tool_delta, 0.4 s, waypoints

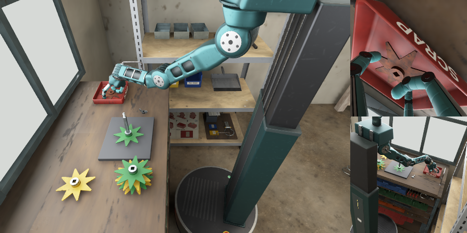R -358 695 962, -34 93 12, 15 18 -97, 85, tips 0 -69 150, -18 -10 109, -55 32 152. Base. Camera 1518, 0 67 74, 100 0 0

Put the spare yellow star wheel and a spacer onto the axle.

R498499494500500500498t500500500i500500500m503498500 B500500500
